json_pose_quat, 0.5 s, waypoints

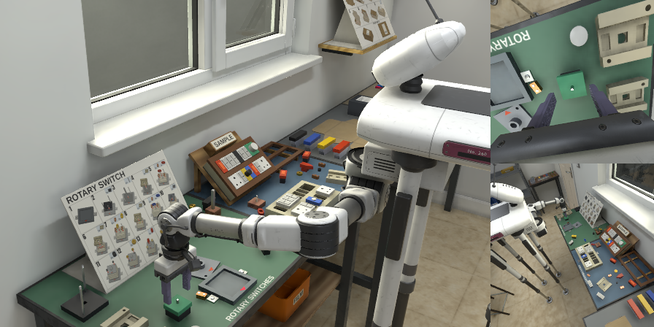R 605 392 74, 0 -1 -100, 13 99 -1, 63. Base. Camera -72 1303 971, 43 -80 -42, -88 -48 3
{"arm": {"position": [0.605, 0.392, 0.074], "rotation": [0.000, -0.063, -0.998, 0.003], "gripper": 0.063}, "base": [0.000, 0.000, 0.000]}

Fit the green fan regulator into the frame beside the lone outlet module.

{"arm": {"position": [0.605, 0.391, 0.040], "rotation": [0.000, -0.063, -0.998, 0.002]}}
